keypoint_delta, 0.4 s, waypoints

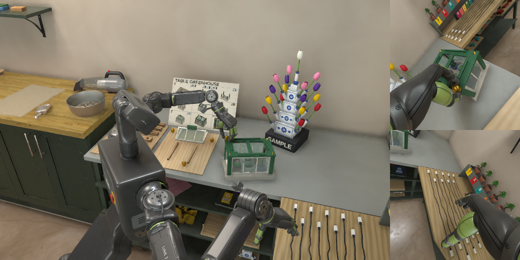R 232 811 682, 0 100 0, 89 0 45, 96, tips 15 -12 123, 21 106 124, 4 106 125, -13 107 122, -28 104 102. L 151 899 1373, 0 100 1, -81 0 58, 18, tips 16 -31 124, 24 -63 125, 6 -65 125, -10 -41 61, -22 -40 55. Base. Camera 1065, -1 53 85, 100 1 0

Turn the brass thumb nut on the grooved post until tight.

R501501500500499499500499499t500500500 L501500501526501497477501497t499497499i500501500m500501500r500500501l500500500 B500500500
